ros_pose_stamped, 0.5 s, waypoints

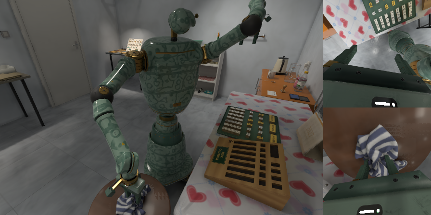R 531 -412 724, 0 1 -100, -81 -58 -1, 43. L 165 503 1253, 0 0 -100, 0 -100 0, 110. Base. Camera 938 -457 1369, -80 35 -48, 41 91 -1
right_pose: {position: {x: 0.5308, y: -0.4115, z: 0.7236}, orientation: {x: -0.890, y: 0.456, z: 0.003, w: 0.005}}
right_gripper: {position: 0.0435}
left_pose: {position: {x: 0.1650, y: 0.5033, z: 1.2533}, orientation: {x: 1.000, y: 0.000, z: -0.002, w: 0.000}}
left_gripper: {position: 0.1100}
base: {forward: 0.0000, left: 0.0000, turn_left: 0.000}

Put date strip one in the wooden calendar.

right_pose: {position: {x: 0.5309, y: -0.4122, z: 0.7384}, orientation: {x: -0.891, y: 0.453, z: 0.001, w: 0.003}}
right_gripper: {position: 0.0555}
left_pose: {position: {x: 0.1647, y: 0.5036, z: 1.2528}, orientation: {x: 1.000, y: 0.000, z: 0.000, w: 0.000}}
